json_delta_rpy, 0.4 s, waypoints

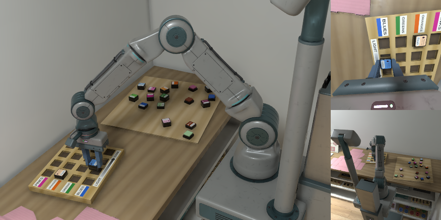R 523 267 64, 0 0 -100, 97 23 0, 32. Base. Camera -219 945 877, 46 -70 -54, -85 -52 -5

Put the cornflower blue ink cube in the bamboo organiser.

{"arm": {"position": {"x": 0.2, "y": -0.6, "z": -18.0}, "rotation": {"roll": 0.0, "pitch": 0.0, "yaw": 0.2}, "grip": 0.18}, "base": {"forward": 0.1, "left": 0.0, "turn_left": 0.0}}
